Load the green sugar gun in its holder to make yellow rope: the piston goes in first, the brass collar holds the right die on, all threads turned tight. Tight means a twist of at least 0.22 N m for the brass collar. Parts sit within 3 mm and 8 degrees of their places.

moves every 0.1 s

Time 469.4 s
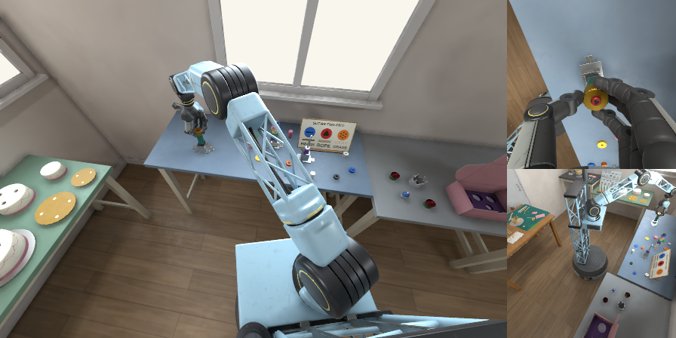C554 R422685450500600500548500588038t500476674i530511674m500537679r470511674e484571363

R500499502500546500500
R501499502500547501500
R501499502500547501500
R501499501500546500500
R500499501500546500500
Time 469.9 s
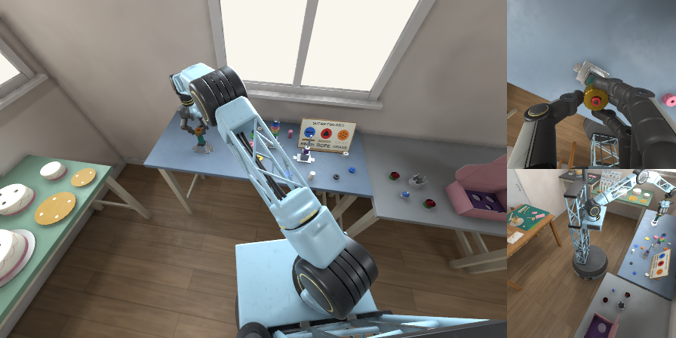C554 R422685451500600500597500522038t500476674i530512674m500537679r470512674e477572359

R500499501500546501500t500526488i500497498m500463488r500498499
R501499501500546501500
R501499500500547500500
R501499500500547500500
R501499500500541500500
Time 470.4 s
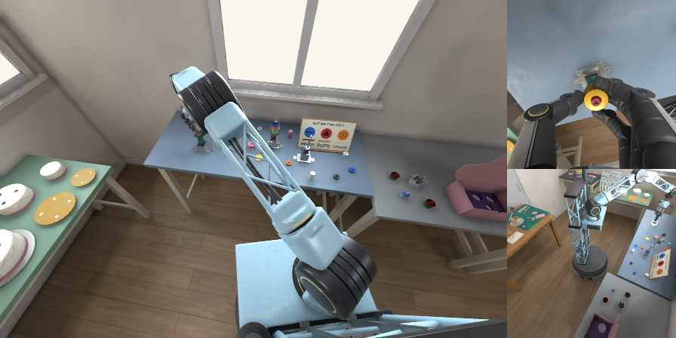C554 R422685452500600500581500442038t500476674i530511674m500537679r470512674e472574355

R501498500500531501500
R501498500500523501500t500528488i500496499m500461487r500495498
R501499500500519500500e492503494
R501499499500517500500e481508487
R500499499500515500500i500499500r500493498e474513482
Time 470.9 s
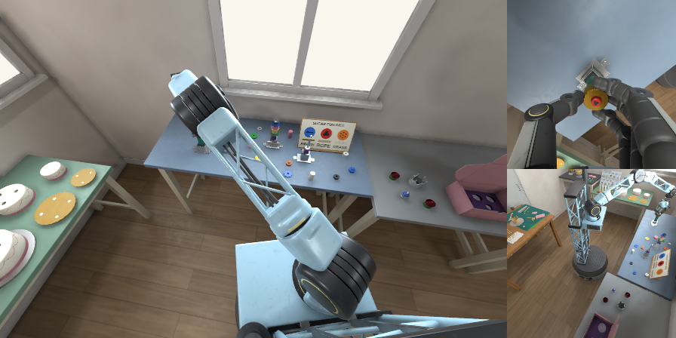C554 R423686452500600499549499413037t500476674i530509673m500537679r470512674e466576352

R501499499500513500500e472518481
R501499499500512500500r500496499e470523480
R500499498501511500500e469527480
R499499498501508500500e478521486
hold
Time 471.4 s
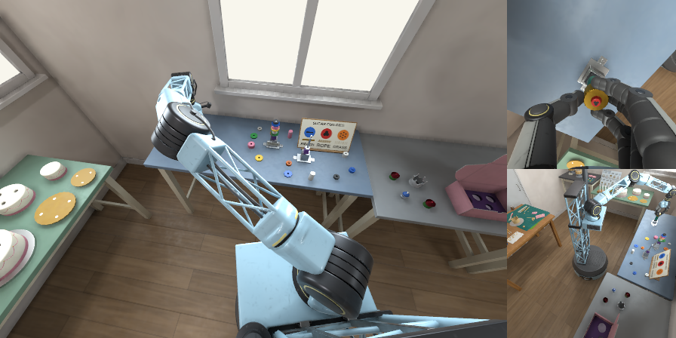C554 R423685452499600500533500406037t500477674i530508673m500537679r470510674e453587344

Ri500502501m500460486r500498499
R499498499
Rt500525490m500471492
Rt500511496i500501500m500483496r500499499
R500499499t500499500i500500499m500499500r500499500
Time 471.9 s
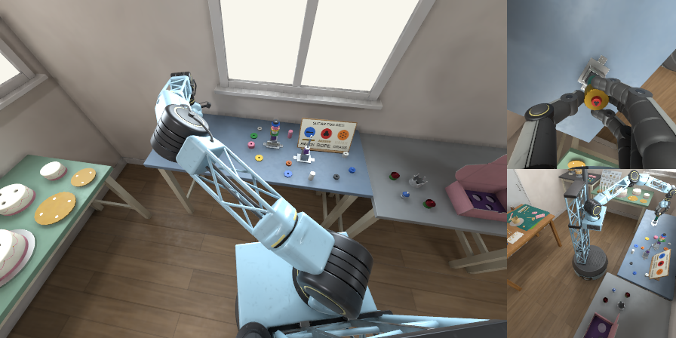C554 R423685452499600500532500405038t500477675i530508674m500538679r470511674e452588343

Ri500501500m500499500r500501500
Rt500499500m500500499
Ri500503501m500500499r500501500
Rt500499500i500504501m500501500r500502500
Rt500494500i500511502m500504500r500508501
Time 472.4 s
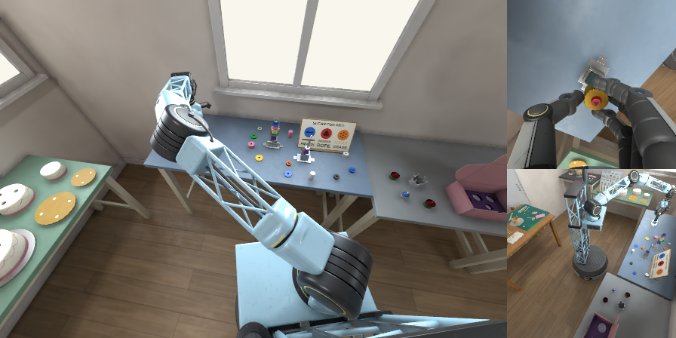C554 R423685452499600500531500405043t500474675i530508673m500540679r470512675e452588343

Rt500488500i500522503m500507499r500521502
Rt500485500i500535504m500509499r500530502
Rt500488501i500538503r500531502
Ri500519502m500503500r500514501
R501500500i500504501r500503501
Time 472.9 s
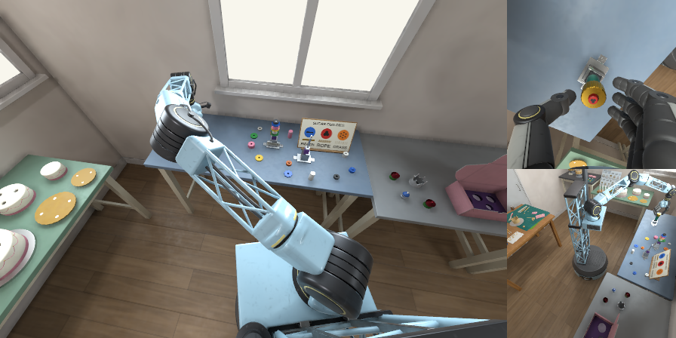C554 R423685452499600500531500405066t500459676i530545677m500549678r470544677e452588343

R501494500t500495500i500499501m500503500r500500501
R501487500t500492500i500502501m500506500r500504501
R501476500500495500500t500491500i500505500m500507500r500506500
R501466500500489499500m500504500e504487498
R501460500500486500500m500501500r500502500e506484498
